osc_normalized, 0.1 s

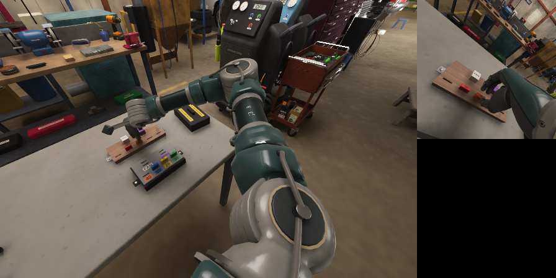R 627 -277 67, 8 -1 -100, 98 -19 8, 15, tips 15 32 125, 24 62 126, 6 62 126, -10 40 66, -22 39 60. Base. Camera 100 -71 548, 39 -57 -72, -82 -57 0

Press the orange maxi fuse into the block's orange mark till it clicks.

[-0.001, -0.004, -0.041, 0.000, 0.000, 0.000, 0.69, 0.000, 0.000, 0.000, 0.000, 0.000, 0.000, 0.000, 0.000, 0.000, 0.000, 0.000, 0.000, 0.000, 0.000, 0.000, 0.000, 0.000, 0.000]
